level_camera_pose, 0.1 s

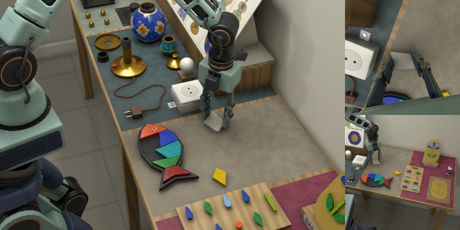R 121 929 970, 0 100 0, 85 0 -53, 49. Camera 959, 0 69 72, 100 0 0
R530732492500600500585500447049

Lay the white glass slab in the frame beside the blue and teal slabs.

R530731492500600500585500447040
